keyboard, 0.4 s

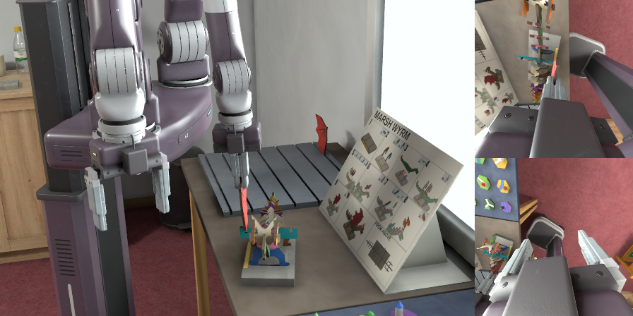R -182 431 931, 0 100 0, -85 0 -53, 94. L -12 527 1269, 5 100 0, -99 5 10, 4. Base. Camera 719, -1 35 94, 100 4 0

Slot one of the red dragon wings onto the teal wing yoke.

L> d1 f15 x4
